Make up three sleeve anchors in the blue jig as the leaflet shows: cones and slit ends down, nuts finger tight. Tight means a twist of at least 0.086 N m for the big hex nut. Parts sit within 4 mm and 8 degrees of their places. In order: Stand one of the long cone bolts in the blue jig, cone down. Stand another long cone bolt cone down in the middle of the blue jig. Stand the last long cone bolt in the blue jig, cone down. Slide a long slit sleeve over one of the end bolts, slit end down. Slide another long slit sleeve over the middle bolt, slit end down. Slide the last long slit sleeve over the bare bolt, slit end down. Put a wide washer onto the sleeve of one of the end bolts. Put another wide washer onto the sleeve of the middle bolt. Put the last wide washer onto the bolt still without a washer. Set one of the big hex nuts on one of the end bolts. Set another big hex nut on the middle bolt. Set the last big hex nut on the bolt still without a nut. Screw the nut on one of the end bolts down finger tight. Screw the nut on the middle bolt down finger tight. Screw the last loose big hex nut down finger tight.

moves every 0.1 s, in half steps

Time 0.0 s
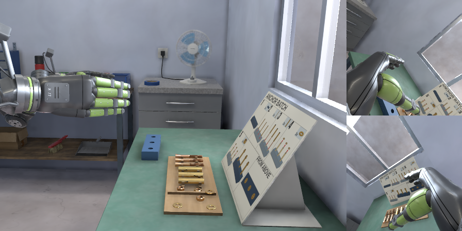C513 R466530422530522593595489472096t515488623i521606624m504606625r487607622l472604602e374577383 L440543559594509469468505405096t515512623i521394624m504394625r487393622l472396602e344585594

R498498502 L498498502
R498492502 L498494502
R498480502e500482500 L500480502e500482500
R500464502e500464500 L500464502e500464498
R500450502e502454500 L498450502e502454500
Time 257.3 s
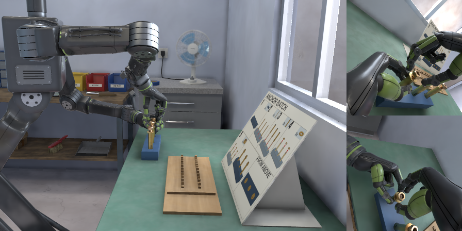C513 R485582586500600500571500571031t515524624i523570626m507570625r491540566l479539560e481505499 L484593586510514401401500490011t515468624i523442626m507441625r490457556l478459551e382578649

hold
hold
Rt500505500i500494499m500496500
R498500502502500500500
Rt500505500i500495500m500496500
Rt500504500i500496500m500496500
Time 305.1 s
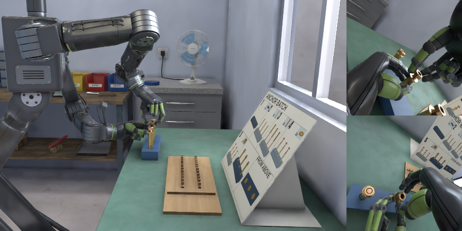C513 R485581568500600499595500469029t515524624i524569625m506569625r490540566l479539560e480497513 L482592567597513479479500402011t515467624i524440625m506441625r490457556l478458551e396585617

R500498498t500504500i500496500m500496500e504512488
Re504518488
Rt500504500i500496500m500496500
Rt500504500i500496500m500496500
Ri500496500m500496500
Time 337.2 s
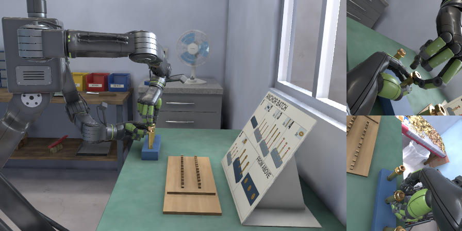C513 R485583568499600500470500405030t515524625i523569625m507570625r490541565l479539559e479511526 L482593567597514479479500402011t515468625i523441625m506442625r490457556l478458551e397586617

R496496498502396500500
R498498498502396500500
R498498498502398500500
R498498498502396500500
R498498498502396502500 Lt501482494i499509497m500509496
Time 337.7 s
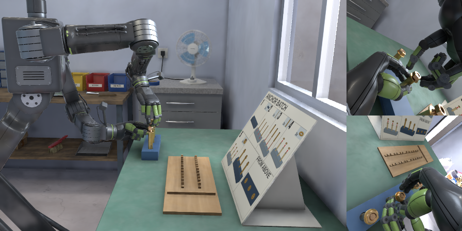C513 R485582568500600500563500422030t515524625i523569625m507570625r490540566l479539559e479502522 L482593567597514479479500402011t515468625i523441625m506442625r490457556l478458551e397586618

R498500498502398502500e508480446
R500500498502398502500e512506422
R500500496502398502500
R500500496502398500500
R500498498502404500500
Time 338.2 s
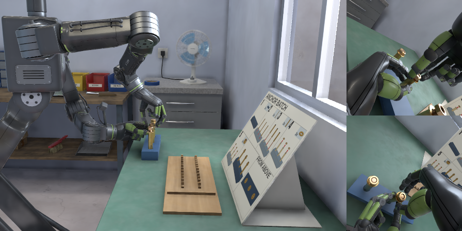C513 R485583568500600499600500508030t515524625i523569625m507570625r490540566l479539559e481498503 L482593567597514479479500402011t515468625i524441625m507442625r490457556l478458551e396585617

R500498500502440500500
R500496500502478500500
hold
hold
hold
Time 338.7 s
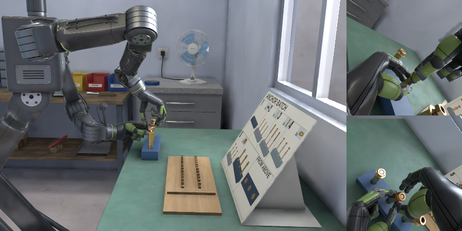C513 R484582567500600500594500535030t515524625i523569625m507570625r490540566l479539559e480496496 L482593567597514479479500402011t515468625i524441625m507442625r490457556l478458551e396585617

hold
R500500500t500506500i500496500m500495500
hold
Rt500506500m500495500
Rt500505500i500496500m500495500
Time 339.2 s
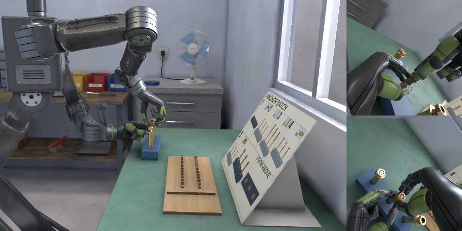C513 R485583567500600500594500535019t515530625i523565625m507564625r490540566l479539559e480496496 L482593567597514479479500402011t515468625i524441625m507442625r490457556l478458551e396585617

Rt500505500m500495500
Rt500500499i500496501m500495500
Rt500500499i500498500m500500499
R500498500500506500500t501510497i500498499m499497498l500500499
R498500502500544500500t502519495i499495498m499494497r500500497l501500498
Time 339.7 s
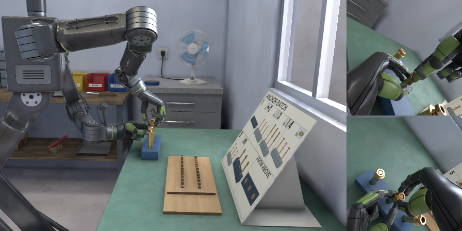C513 R485583567500600500596500529014t515533624i524562625m506561625r490540566l479539559e480496496 L482593567597514479479500402011t515468625i524441625m507442625r490457556l478458551e396585617

R496500502500582500500t502521494i499493497m499492497l501500497
R496500504498600498500t502515495m500494498r500500497
R498498504496604498500t503516495i498491497m500493498r500500497l501500497
R496498504496606498500t504518494i498490497m500492497r500500497
R496498502498606500500t504519493i498489497r500500497l500501498
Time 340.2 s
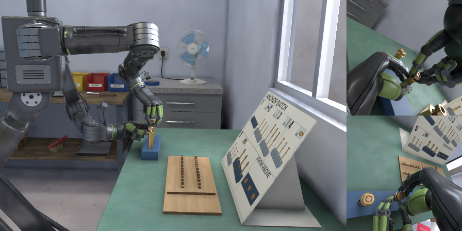C513 R485583568500600500581500441011t514535624i524563625m506560625r491540560l480539555e481505514 L482593567597514479479500402011t515468625i524441625m507442625r490457556l478458551e397585617

R498498502498604500500i498489496r500500497l500500498e492526556
R498498502496604500500l500501498e490506552 Le500500500
R498498502496606498500e489496546 Le502502500
R500498502498604498500r499501498l500501499
R500498502498604500500e496510516
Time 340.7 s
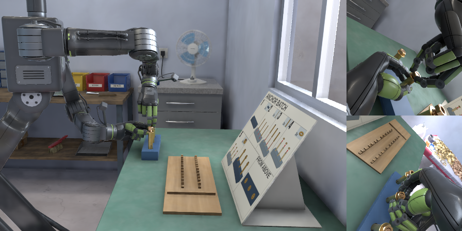C513 R485583568500600500495500400011t514535624i523563625m506560625r490541557l479540552e479509526 L482593567597514479479500402011t515468625i524441625m507442625r490457556l478458551e397585618

R500498498498604500500
R500496498498602498500i499488496r500502499l500501499e504516490
R500498498498602498500
R500498498498602500500
R500498496498604500500
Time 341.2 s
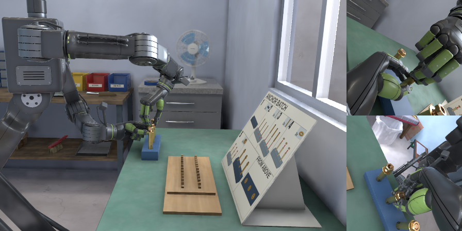C513 R486583568500600500415500448010t514535624i525563625m506559625r490542556l478541551e480513521 L482593567597514479479500402011t515468625i524441625m507442625r490457556l478458551e397585618

R498498496498604498500
R498498496498602498500
R498498496498604500500
R496500496498604500500
R496500496498604498500
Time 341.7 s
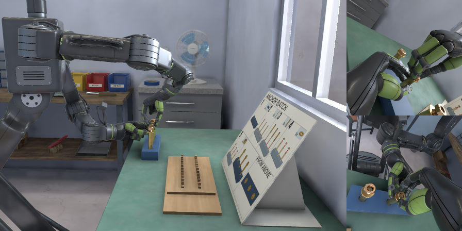C513 R486583568500600500409500542010t514535624i525562625m506559624r490542556l478541551e481515499 L482593567597514479479500402011t515468624i524441625m507442625r490457556l478458551e397585618

R496500496498596498500
R496500498500560500500
R494500500500520500500 Lt502482494i498509496
Rt504516494i497490496m500494498
Rt505518493i497489496
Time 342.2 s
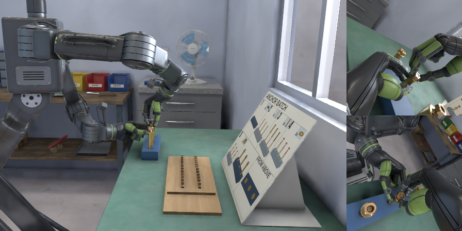C513 R486583567500600500430500572011t514534624i524562625m506559624r490542556l478541551e480513487 L482593567597514479479500402011t516468624i524441625m507442625r490457556l478458551e397585618

Rt505520493m500493498
hold
Rt504518494i498490497m500494498
R498500500t502508498i499496499m500498499
R498498500t500499500i500501500m500501500
Rt500498500i500503500m500503500
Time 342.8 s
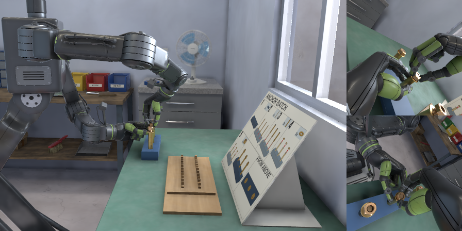C513 R486583567500600500430500571013t514533624i523563625m506559624r490542556l478541551e480513487 L482593567597514479479500402011t516468625i524441625m507442625r490457556l478458551e397585618

Rt500496500i500504500m500505500
R498498500500470500500t501492499i500507500m500509500r500498502l500499502
R498498502502426500500t502492500i500504500m500509501r500498506l500498505
R500496504504400500500t501495500m500505501l500499504
R500496506502392500500t500499500
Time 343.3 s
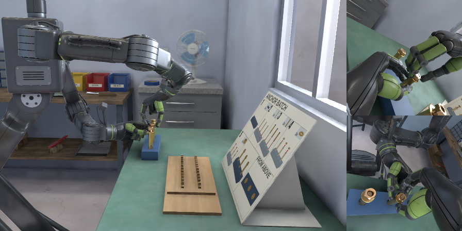C513 R486583567500600501406500533030t515524624i523569625m506570625r490540561l478540555e481515498 L482593567597514479479500402011t516468625i524441625m507442625r490457556l478458551e397585618

R498498504502394500500r500500502l501500502
R496498504502394502500r500500502
R496496502502394500500r500500502l500500502
R498496502502392500500r500500502l500500502
R498498502500392500500r500500502e488476558
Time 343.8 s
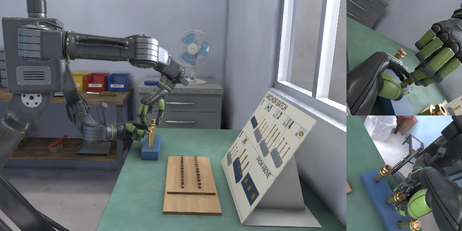C513 R485583568499600501421500439030t515524624i523569625m506570625r490540564l478540558e480515520 L482593567597514479479500402011t516468625i524441625m507442625r490457556l478458551e397585618

R498498502500394500500r500500502
R498496500502394500500l500500501
R496498498502394500500 Lt500482494i498509497m499508497
R498498500502396500500
R498498500502396500500
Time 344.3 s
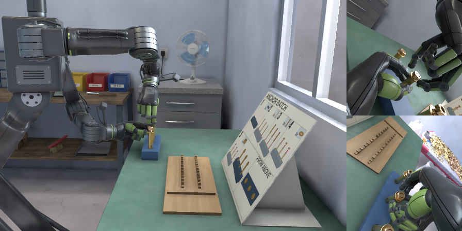C513 R485583568500600500509500400030t515524624i523569625m506570625r490540566l478540559e479507526 L482593567597514479479500402011t516468624i524441625m506442625r490457556l478458551e397585618

R498498498502394500500
R498498498502394500500
R498500498502396500500
R498500496502396502500e508480442
R498498496502394502500e511506416
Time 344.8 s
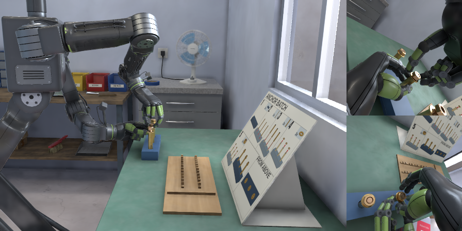C513 R485583568500600500589500454030t515524624i523569625m506570625r490540566l478540559e480499517 L482593567597514479479500402011t516468624i524441625m506442625r490457556l478458551e397585618

R500498498502396502500
R502498498504396502500
R502498498504396500500
R500498498502426500500
hold
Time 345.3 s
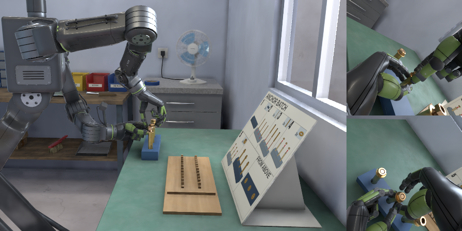C513 R484583567500600500591500541030t515524624i523569625m506570625r490540566l478540559e480495495 L482593567597514479479500402011t515468624i524441625m506442625r490457556l478458551e397585618

R500498502500494500500
hold
hold
hold
R500498498502502500500t500504500i500496500m500495500 L498502500t501475490i498512495m499512494
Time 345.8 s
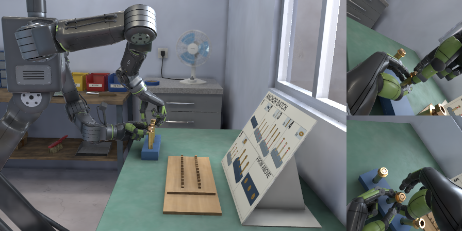C513 R485583568500600500590500544030t515524624i523569625m506570625r490540566l478540559e480495494 L482593567597514479479500402011t515468624i524441625m506442625r490457556l478458551e397585618

L498504500t501473489i498513495m499513493
Ri500496500m500495500 Lt501473489i498514495m499514493
Rt500503500i500496500m500495500 Li497514495
R500498502m500495500
Rt500503500i500496500m500495500
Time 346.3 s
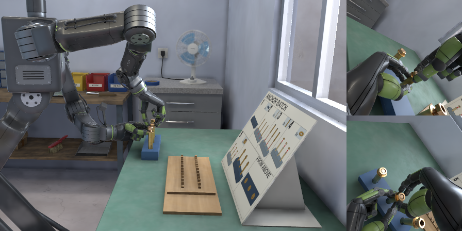C513 R485583567500600500590500543018t515529624i523563625m506561625r490540566l478540559e480495493 L482593567597513479479500402010t516467624i524441625m506442625r490457556l478458551e397585617

Rt500503500i500496500m500495500
Rt500499500i500496500m500497500
R496502500t501507498i500497499m500496498r500500499l501500499
R496504500500506500500t502517495i499494498m500493496r500500497l501500498
R496506502500542500500t503526491i498490496m499489494l501500497
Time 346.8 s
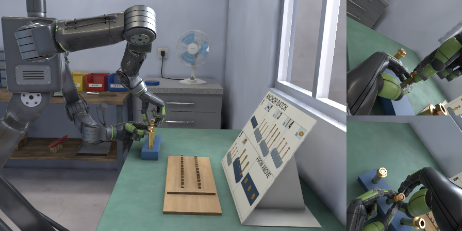C513 R485583567500600501591500542014t515531624i524560625m506559626r490540565l479540558e480496494 L482593567597513479479500402010t516467624i523441625m506442625r490457556l478458551e396585617

R496504502498582500500t503526490i498488495m499487493r500500497
R494504504498602500500t504526490i498487495m499486493r500500497l500500498
R494504504498604500500t506525490r500500497l500500498
R494504504496604500500t507523491m500485493r500500497l500500498 L504500500t501479492i498514494m499514493
R494504502496606500500t508523491i497486495r500500497l501501498 Lt501484494i498512495
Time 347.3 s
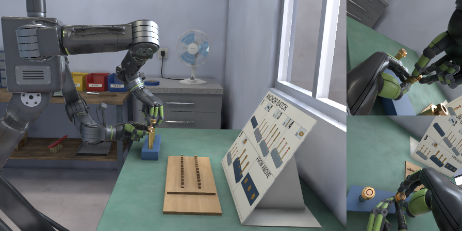C513 R485583568501600501590500457010t511535623i524560625m504559625r490540560l479540555e481505512 L482593567597514479479500402005t514462623i523442625m506442625r490457556l478458551e396585618

R492504502498606502500 Lt501490497i498510496m499511494r500500501l501501500
R492506504498604502500i496484494r500501498l500501498e490518552 Lt500496499i499503499m499508496r500501501l501501501e504498498
R494506504498604502500e490492552 Lt500500501i501500500m499505498r500501502l501501502
R496506504498604500500 Lm500504498r500501503l501501503
R496504504500592500500t506522491i497484494r499501499l500501499 Lr500501504l500501503
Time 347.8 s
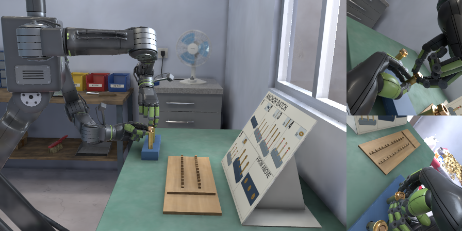C513 R486584568501600500515500401009t514535623i524562625m504557625r490541558l479541552e479509525 L481594567597514479479500402004t514463624i524444624m506443625r490458558l479459553e396585618

R496504502500578502500e498524506 Li499501500l500501503
R496506500500570502500 Lt500499500e500500496
R496506502500570502500r500501499l500500499 Lt501498499i499501500m500503499r500500501
R496506500500572502500
R496506500500572502500
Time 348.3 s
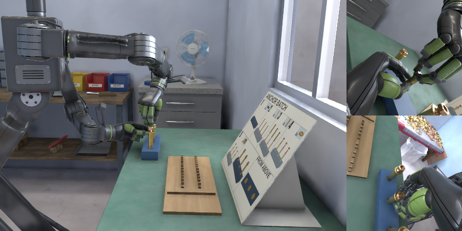C513 R486584568500600499449500414009t514535623i524561625m504556625r490542556l478542551e479514525 L481594567597514479479500402002t514460622i523443625m507443625r490459562l478460556e395585618

R496506500500572500500
R498506500500570500500i497483493r500501500
R498506498500570500500m501490494
R498506498500568500500
R496504498500542502500
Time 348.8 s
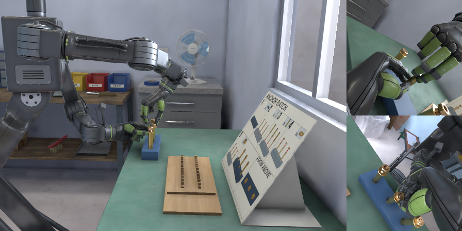C513 R486584568501600500408500461008t512534623i524560625m505555624r490543556l478542551e480518517 L481594567597514479479500402002t515460622i523443625m507443625r490459562l478460556e395585618

R496504498500516502500t509524491i497484494m500491495
hold
hold
Rt508519494i498488496m500494497 Lm499502499
R496502498t503506499i499496499m500498499 Lt501504501i500497500m500499499r500501501l501500501
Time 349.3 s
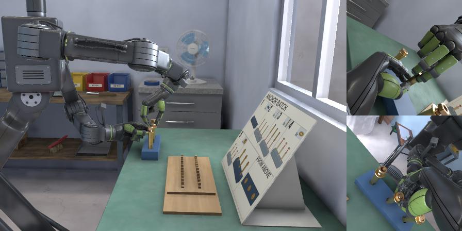C513 R486584568500600500405500468008t512534623i524560625m505555624r490543556l478542551e480518515 L481594567597514479479500402002t515460622i523443625m506443625r490459562l478460556e395585618

R496500498t500499500i500501500m500501500 Lt501511502i501492500m500492500r500500502l500500502
R496498498t500497500i500503500m500504500 L506496500t500515503i501489501m500488501r500500502
R498490500t500496500i500505500m500506501 L490494502t500515502i500491501m500490501r500500502l500500502
R500478500t502491500i500509500m500512501r500498503l500498504 L468492507t500509500r500500502
R498466500t503493501i500506500m501510501r500499503l500499503 L456492507t500503500
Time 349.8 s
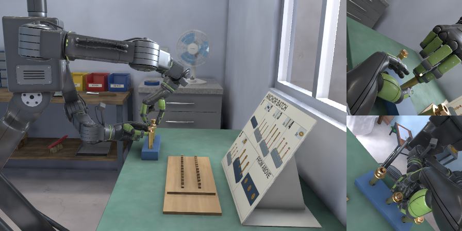C513 R486582568500600500405500468021t512528623i524566625m505562625r490542557l478541552e481517515 L479593568597514479479500402029t515476624i523431626m506431625r490459565l478460559e394585619

R498464500t503497500m501507500r500498506l501498506 L456490507r500501501
R500466500t502500500m501503500r500500504l501500503 L460492509t500499500r500501501
R500472500t501500500r500500504l500500503 L466492507
R500484500r500500502l500500502 L480496505
R498492500r500500502
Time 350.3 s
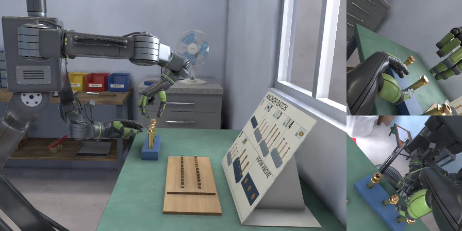C513 R486574568500600500405500468030t515524624i524569625m506569625r490541564l478540558e481513514 L470592570597514479479500402030t515476624i523431626m506431625r490460566l478460559e388586622

hold
R498498500r500499501l501500501
Rr500499501
Rr500499501
R498498496502484500500 L500496488
R498498492502454500500 L503494466e515500472
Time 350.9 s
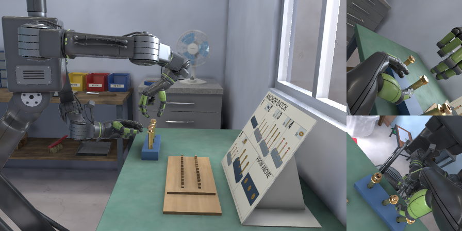C513 R486574568499600500407500464030t515524624i524569625m506569625r490540566l479540559e481513514 L470592569597514479479500402030t515476624i523431626m506431625r490460566l478460559e388586621

R496498488502428500500e497478530 L506492444e523500451
R496496484502412500500e495462530 L508490428e522500433
R495496482502404500500e495450528 L506490428
R495496480502402500500e494448516 L504490444
R495496480502402500500 L503494466
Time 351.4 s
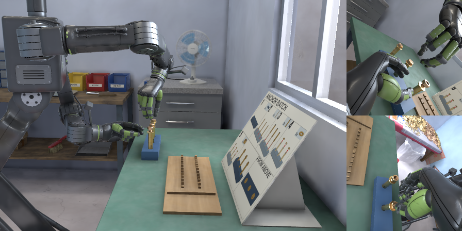C513 R486574563500600501462501407030t515524624i524569625m506569625r490540566l479540559e480503520 L472590552597514480479500402030t515476624i523431626m506431625r490460566l478460559e393586606

R497496480502402500500
R497496480502402500500
R495498480500402500500
R495496480500402500500
R497496480502404500500e498464450 L498498500
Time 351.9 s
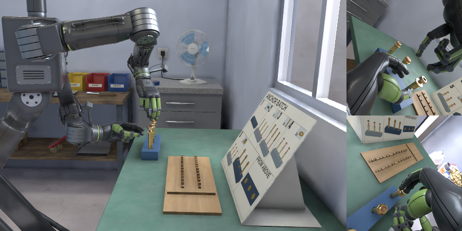C513 R485574558500600500552500415030t515524624i524569625m506569625r490540566l479540559e480494513 L473589551597514479479500402030t515476624i523431626m506431625r490460566l478460559e393586604

R497496478502402500500e498470434
R497498478502402500500e496480422
R497498478502402500500
R499496478502402500500
R497496480502402500500
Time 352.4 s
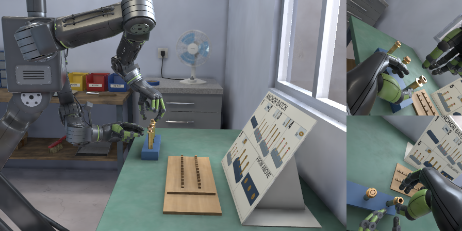C513 R485573552500600501600500490030t515524624i524569625m506569625r490540566l479540559e478488491 L473589550597514479479500402030t515476624i523431626m506431625r490460566l478460559e393586604

R497498480502404502500e466530363
R497498480500412502500e458556361
R501498482502426500500e455550387
R500498490502446500500e466526431
R500496496502474500500
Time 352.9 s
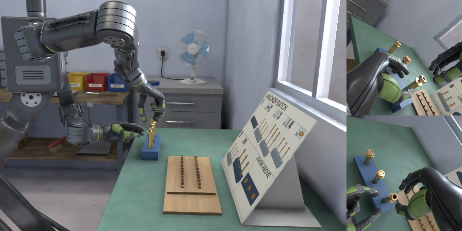C513 R484573547500600500580500560030t515524624i524569625m506569625r490540566l479540559e468496462 L473589550597514479479500402030t515476624i523431626m506431625r490460566l478460559e393586604

hold
R500500502
hold
Le510500504
Le530496509
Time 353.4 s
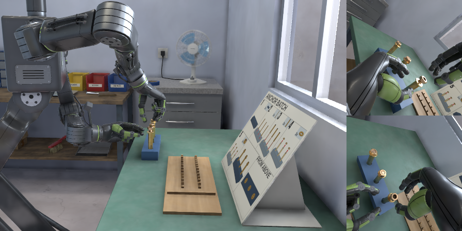C513 R485573547500600501578500563030t515524624i524569625m506569625r490540566l479540559e467496461 L473590550597514479479500402030t515476624i523431626m506431625r490460566l478460559e394585604

Le546490515
Le550484514
R498500504 L504500500e542484507
R496508510498500500500 L516506496e522492493
R496512514498512498500 L526510491
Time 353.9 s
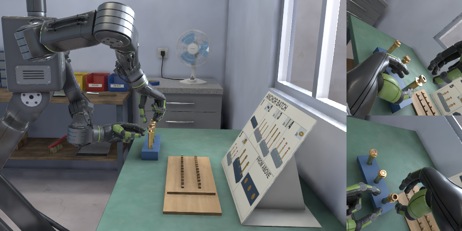C513 R485574548500600500578500562030t515524624i524569625m506569625r490540566l479540559e468497462 L474590550597514479479500402030t515476624i523431626m506431625r490460566l478460559e404582606

R496506510498548498500 L528508491
R494502506498570498500 L526502493
R496510504498548498500 L524502497e518490491
R496520502 L520502497e522490495
R498524500500502500500 L510500498e514494498
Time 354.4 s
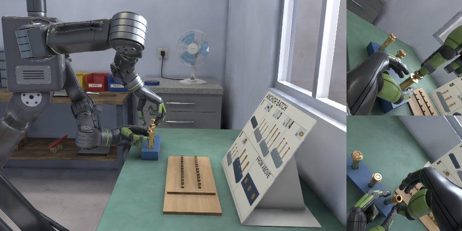C513 R484578549500600499595500530030t515524624i524569625m506569625r490540566l479540559e474501472 L482592548597514479479500402030t515476624i523431626m506431625r490460566l478460559e408581603

R496520500
hold
L498498502
R498498502
hold
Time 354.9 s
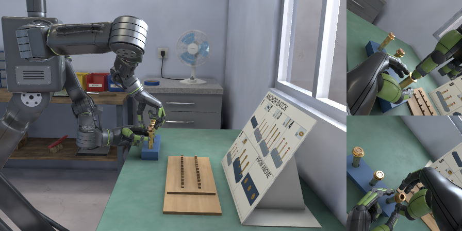C513 R484580549500600500595500530030t515524624i524569625m506569625r490540566l479540559e475503473 L482592548597514479479500402030t515476624i523431626m506431625r490460566l478460559e409580603

Lt500495500i500506500m500505500
hold
Li500506500m500505500
Lt500496500i500506500m500505500
Lt500496500i500506500m500505500
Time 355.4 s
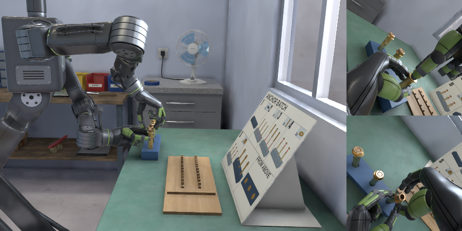C513 R484580549500600500595500530030t515524624i524569625m506569625r490540566l479540559e475503472 L482592548597514479479500402016t515470624i523439626m506438625r490460566l478460559e409580603

Lt500496500i500507500m500505500
Lt500501500i500501499m500506500
Lt500494498i500504498m500502498
Lt501486496i499506497m499504497r500500497l501500498
Lt502479493i498509497m499507496
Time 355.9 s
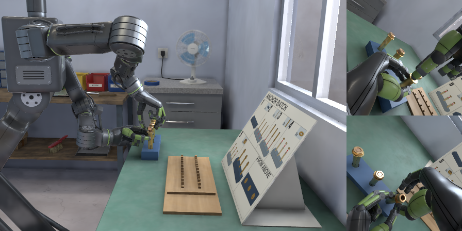C513 R484580549500600500595500530030t515524624i524569625m506569625r490540566l479540559e475503472 L482592548597514479479500402012t515469624i524442625m506441625r490460564l479460558e409580603

Lr500500497l501500497
Li498510497r500500497
Lm500508496r500500497l500500498
Lt502483494r500500497l500500498
hold
Lr500499497l500499498
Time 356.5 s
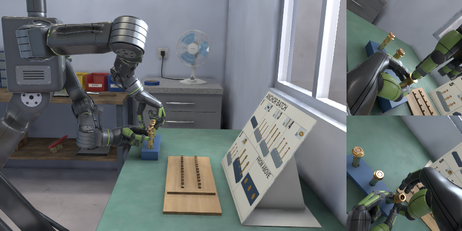C513 R484580549500600500595500530030t515524624i524569625m506569625r490540566l479540559e475503472 L482592548597514479479500402012t515468624i524442626m507441625r490460560l479460554e409580603

hold
L498500502
L498502502r499499498l500499498
hold
hold
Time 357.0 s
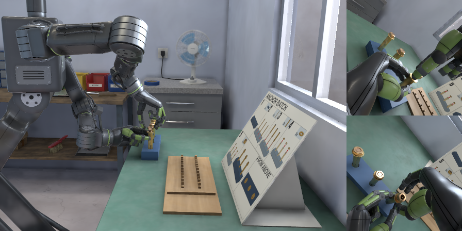C513 R484580549500600500595500530030t515524624i524569625m506569625r490540566l479540559e475503472 L482592548597514479479500402012t516468624i524442626m507441625r490459556l478459551e409580603

R500500498t500501500i500499500m500498500 Lr500498499
R500502498t500504500i500496500m500496500
R500502498m500496500
Ri500496500m500496500
Rt500503500i500496500m500496500
